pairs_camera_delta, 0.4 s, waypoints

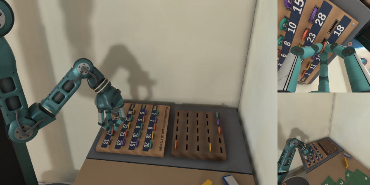R -97 124 975, 6 87 49, -98 -3 18, 1, tips 0 -11 152, 7 4 150, -6 4 150. Base. Camera 628, -4 -87 -49

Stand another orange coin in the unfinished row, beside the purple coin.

position x=+1 y=+12 z=+6 rotation rx=-0.4 ry=+0.1 rz=-0.1 grip=-1 thumb thumb_x=+0 thumb_y=+19 thumb_z=-11 index index_x=-6 index_y=-11 index_z=-6 middle middle_x=+6 middle_y=-12 middle_z=-6 | base forward=+0 left=+0 turn_left=+0.0
